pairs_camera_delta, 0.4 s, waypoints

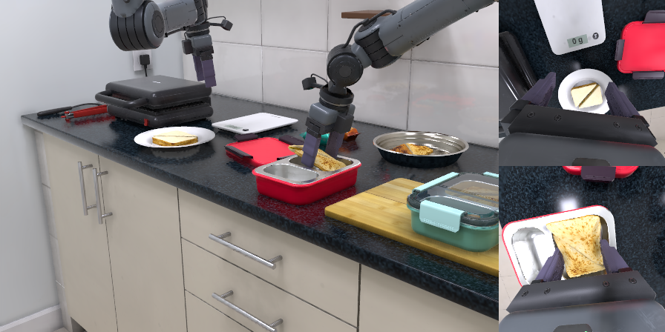R 151 -21 1243, -17 85 49, 72 -23 66, 68. L -119 -240 1595, 15 92 35, 29 30 -91, 94. Base. Camera 1284, -3 -95 -31

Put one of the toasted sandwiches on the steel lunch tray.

R: position x=+3 y=+21 z=+5 rotation rx=-1.6 ry=+0.5 rz=-1.4 grip=-1 | L: position x=+0 y=+0 z=+0 | base forward=+0 left=+0 turn_left=+0.0
